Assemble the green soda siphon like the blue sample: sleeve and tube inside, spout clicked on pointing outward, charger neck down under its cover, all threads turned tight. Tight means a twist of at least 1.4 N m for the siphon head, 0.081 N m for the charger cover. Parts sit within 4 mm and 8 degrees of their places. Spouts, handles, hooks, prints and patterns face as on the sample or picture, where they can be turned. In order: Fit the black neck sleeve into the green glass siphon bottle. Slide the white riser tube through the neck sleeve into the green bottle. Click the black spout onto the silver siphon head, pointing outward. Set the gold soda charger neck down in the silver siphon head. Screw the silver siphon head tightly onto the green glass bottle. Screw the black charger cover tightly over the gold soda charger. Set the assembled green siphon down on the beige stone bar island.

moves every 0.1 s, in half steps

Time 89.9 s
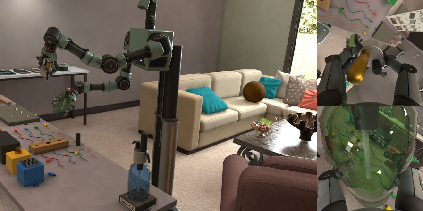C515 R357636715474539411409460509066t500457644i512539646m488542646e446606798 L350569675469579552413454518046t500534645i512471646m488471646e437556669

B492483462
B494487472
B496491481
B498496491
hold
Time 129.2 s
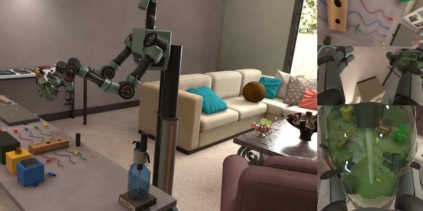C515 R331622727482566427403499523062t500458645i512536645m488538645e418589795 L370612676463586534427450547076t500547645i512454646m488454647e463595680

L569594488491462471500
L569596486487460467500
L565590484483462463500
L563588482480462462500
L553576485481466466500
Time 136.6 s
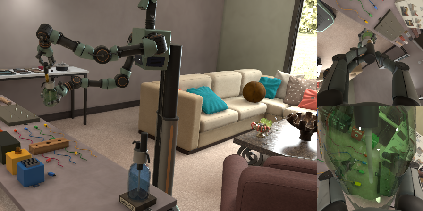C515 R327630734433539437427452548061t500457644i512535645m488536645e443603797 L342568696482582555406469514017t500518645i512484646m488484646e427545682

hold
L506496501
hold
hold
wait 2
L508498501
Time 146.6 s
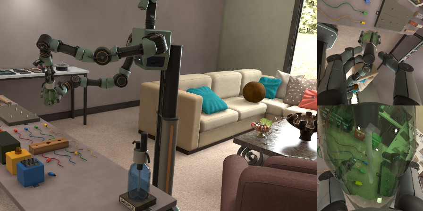C515 R328630734437541435424453545061t500457644i512535645m488536645e441603798 L339583708484583554422456544036t500527645i512474647m488474647e426548689

R504494502498508504500 L508498499513444463500
L506498499508468477500
L506496501503488492500
L508496501500498500500
L508498501
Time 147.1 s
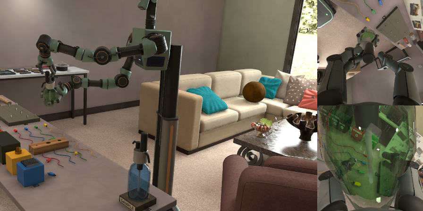C515 R327629734433539437427451548061t500457644i512535645m488536645e443603797 L339583708485582555404475510036t500527645i512474647m488474647e426548688

hold
Lt500496500i500504500m500504500
Lt500495500i500505500m500505500
L506496501498502502500t500495500i500505500m500505500
R504494502500500498500 L506496501498504502500t500495500i500505500m500505500
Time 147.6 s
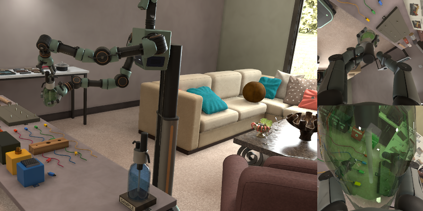C515 R327630734433539437427451548061t500457644i512535645m488536645e443603797 L339583708484582555404474511028t500523645i512478647m488478647e426548688

L508496501500504502500t500495500i500505500m500505500
L508496501500504504500t500495500i500505500m500506500
R504494500 Lt500495500i500505500m500501500
L506498501498502502500t500501500i500502500
R504492500500498498500 L506498501498506504500t500494498i500504499m500506498
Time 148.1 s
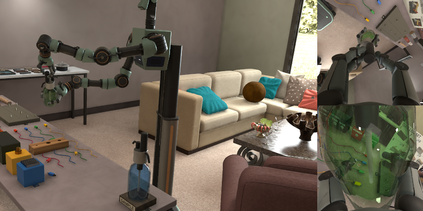C515 R327630734433539437427452548061t500457644i512535645m488536645e443603797 L339583708484582555405472514021t500519646i512482647m488480647e426548688

R504492502500496498500 L506496501495524516500t500488495i500508497m500512496
R504492502502494496500 L506496501491544529500
R504494502501492494500 L508496503484566544500i500509497
R504494500501488492500 L508496503483580554500t500489496
R504494502503488492500 L508498503481588558500t500488495m500512496
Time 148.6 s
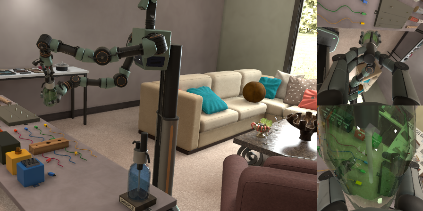C515 R328630734439543433422454542061t500457644i512535645m488536645e440602799 L339583708485583554434451557018t500518645i512484646m488482647e426548689

R504494502503488492500 L506496503479590560500t500486494i500510496
R504494502501488492500 L508496503479592560500t500484494i500512496m500514495
R506494501501488490500 L508496503479594562500
R506494501503488492500 L508498501481590560500
R504494502503488492500 L508498501481590560500
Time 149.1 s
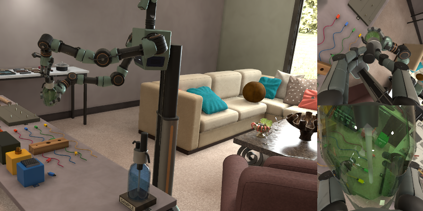C515 R328630734450549429415459532061t500457644i512535645m488536645e434600801 L339583708483583552527453584017t500518645i512484646m488482647e427551690

R504494500501488492500 L508498501479592560500
R506494499501488492500 L508498501479592560500
R506494501503488492500 L508498501479594562500
R504492502503488492500 L508498499479592560500
R504492502503486492500 L508498499479592562500
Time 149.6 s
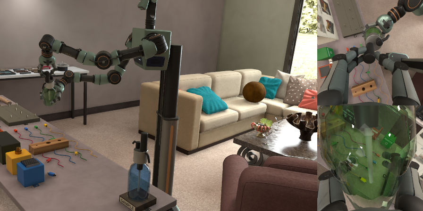C515 R329630734461553425409465522061t500457644i512535645m488536645e428597802 L339583708481583552595502531017t500518645i512484646m488482647e428554690

R506492501503488492500 L508498499481590560500
R506494499503488492500 L508498499479592560500
R504492500503488492500 L506498499479592560500
R504494502503488492500 L506500499479592560500
R504492502503488492500 L506498499479592560500
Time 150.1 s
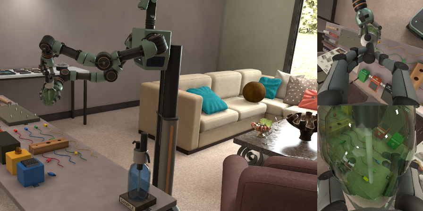C515 R329630734474558422405472511061t500457644i512535645m488536645e422593802 L340584708480581554571550451017t500518645i512484646m488482647e429555690

R506494501503488492500 L506498499479592560500
R506492501503488492500 L504498500479590560500
R504492502503488492500 L504498500479592560500
R504492500503488492500 L504498500479592560500
R506494499503488492500 L506498499479592560500
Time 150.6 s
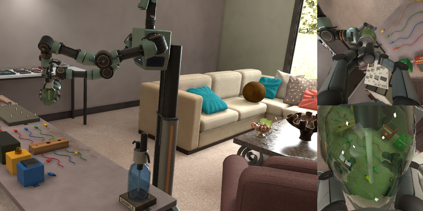C515 R330630734488561422402479499061t500457644i512535645m488536645e414587801 L339584708482581556478552417017t500518645i512484646m488483647e428553689

R506492501503490492500 L506498499481590560500
R504492502505490491500 L504496502481590560500
R504492502505488491500 L504496502479588558500
R504492502503490494500 L506496501482574550500
R506492503502494496500 L506496503487558539500
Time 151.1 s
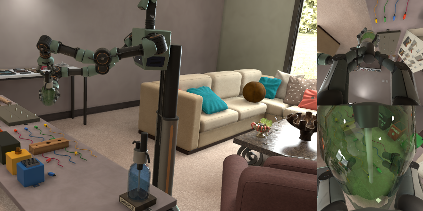C515 R330630734500563423402485488061t500457644i512535645m488536645e407580799 L339584708484581556409509460017t500518645i512484646m488483647e427550688

R506494501502498496500 L508498501494532521500t500487495i500510496m500512496
R506492501 L508496501497512508500t500489496i500508497m500510497
hold
hold
hold
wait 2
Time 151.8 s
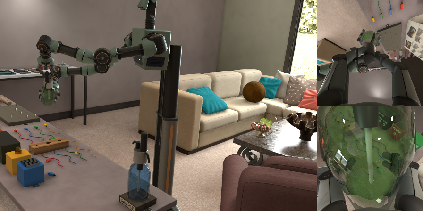C515 R330630734502564423402487487061t500457644i512535645m488536645e406579799 L339584708484582555404499473018t500518645i512484646m488482647e427549688

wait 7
L510498501
hold
hold
hold
Lt500494498i500504499m500505499
L506496501500498500500t500501500i500501500m500501500
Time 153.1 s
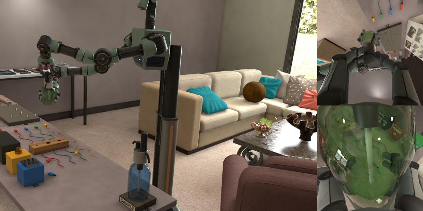C515 R330630734502564423402486487061t500457644i512535645m488536645e407579799 L339584708484582555404499473018t500519646i512484647m488482647e427550688

L506496501502496498500t500501500i500498500m500499500
R504492502500502500500 L508498501502494496500t500502500i500497500m500497500
R504492502500504502500 L508498499505476486500t500503500i500496500m500496500
R504492502500506504500 L508498501509456471500t500507500i500491500m500492500
R504492500499510506500 L510496501516434456500t500508500
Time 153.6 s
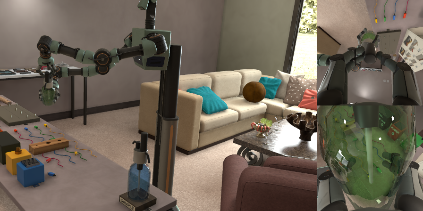C515 R330630734498563423402484490061t500457644i512535645m488536645e408581799 L339584708484581556414516452031t500525646i512477647m488476647e427550689

R506494499499512506500 L510496499519418448500t500504500i500495500
R506494499497512506500 L510498499519410442500m500499500
R504492500497512508500 L508496501521410440500
R504494502497512508500 L508496501521410440500m500500499
R504494502497512508500 L508496501521410440500
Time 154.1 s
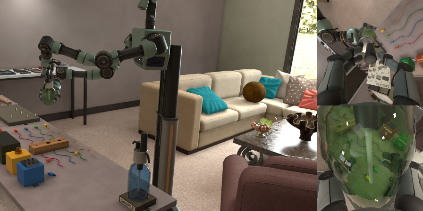C515 R330630734485561422403477502061t500457644i512535645m488536645e416588801 L340584708481581556494556417036t500528646i512474647m488474647e428554689

R504494500497512508500 L508498501521406438500
R504492500497510508500 L508496501521408440500
R504492502497512508500 L508496501521406440500
R502494502497512506500 L506496503521408440500
R504494500497512506500 L506496503521408440500
